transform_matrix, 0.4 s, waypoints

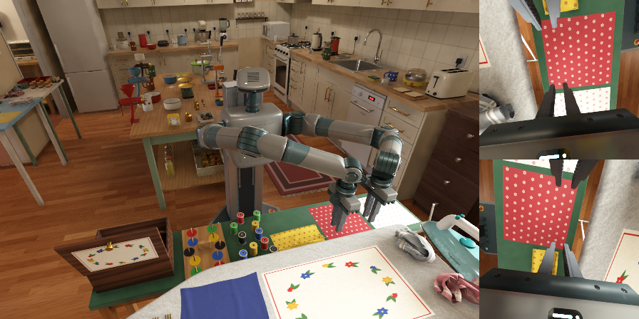R 647 146 868, 0 0 -100, 100 -2 0, 20. L 645 294 868, 0 -1 -100, -100 2 0, 20. Base. Camera 1228 -392 1633, -81 22 -54, 28 96 -3
right matrix: 0.024 1.000 0.003 0.647 1.000 -0.024 -0.005 0.146 -0.005 0.003 -1.000 0.868; gripper: 0.020
left matrix: -0.018 -1.000 0.000 0.645 -1.000 0.018 -0.006 0.294 0.006 0.000 -1.000 0.868; gripper: 0.020
base: 0.000 0.000 0.000

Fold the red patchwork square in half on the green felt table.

right matrix: 0.017 1.000 0.003 0.647 1.000 -0.017 0.000 0.143 0.000 0.003 -1.000 0.869
left matrix: -0.012 -1.000 -0.002 0.645 -1.000 0.012 -0.006 0.291 0.006 0.002 -1.000 0.869
base: 0.000 0.011 0.001
